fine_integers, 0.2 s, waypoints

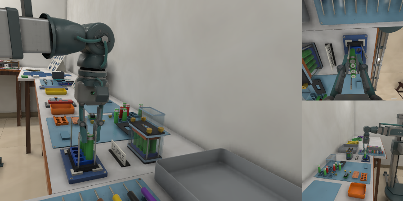R 180 -506 892, 0 0 -100, 1 100 0, 17. Base. Camera -307 -379 1086, 84 -50 -19, -50 -86 9
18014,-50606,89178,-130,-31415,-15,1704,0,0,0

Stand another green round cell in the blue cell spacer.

18011,-50601,88221,-131,-31408,-26,1117,-23,-1,1
